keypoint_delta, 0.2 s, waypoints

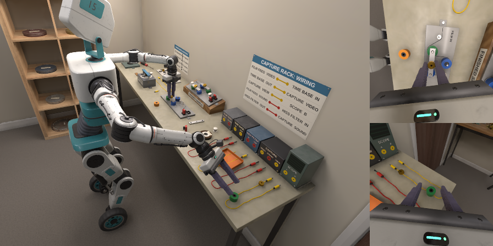R 257 749 614, 66 63 -41, -52 0 -85, 64. L -51 749 1412, 0 100 0, 74 0 67, 24. Base. Camera 818, 4 57 82, 100 -7 0

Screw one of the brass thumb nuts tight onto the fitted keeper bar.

R500500500 L500500500508500506492500493
